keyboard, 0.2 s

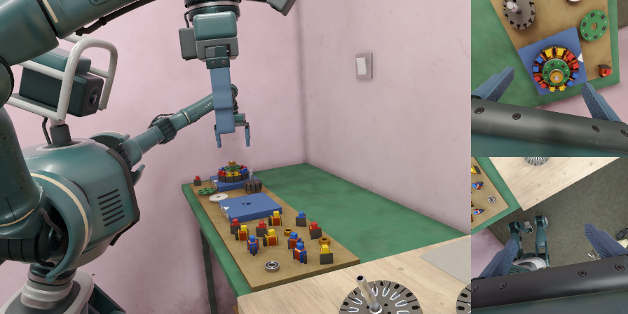R -19 55 469, 0 100 0, 3 0 -100, 110. L -36 279 1415, 0 100 -1, -95 0 30, 110. Base. Camera 465, -2 23 97, 100 10 0

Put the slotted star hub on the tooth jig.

L> s1
